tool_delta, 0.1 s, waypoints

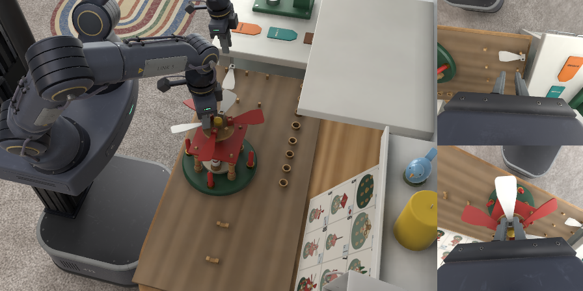R -58 892 728, 1 100 -1, -22 1 97, 14. L 0 950 1070, 14 99 -4, 25 0 97, 20. Base. Camera 1106, -2 81 59, 100 3 0

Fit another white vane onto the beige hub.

R501499509499499497495 L500499500500500500500 B500499499
